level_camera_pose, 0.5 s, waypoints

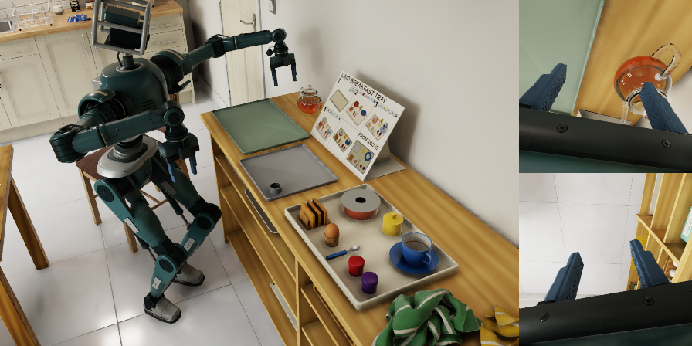R -283 768 1193, 1 100 0, 79 -1 61, 58. L 69 824 2039, 10 98 -19, 88 0 47, 90. Base. Camera 976, -3 55 84, 100 6 0
R429692548501600500579499561058 L517706760510598481588500547090 B500500500

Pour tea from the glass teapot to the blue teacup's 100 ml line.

B480543478
